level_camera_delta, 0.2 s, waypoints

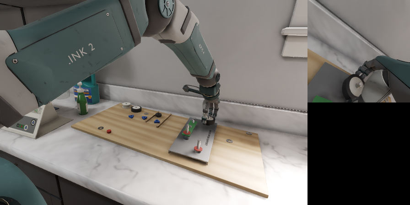R 255 307 666, 0 100 0, 66 0 75, 62, tips 15 8 124, 24 85 125, 6 85 125. Base. Camera 362, 1 34 94, 100 -3 0

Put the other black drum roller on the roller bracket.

R500500500500500500503t500499500i500502500m500502500 B500500500
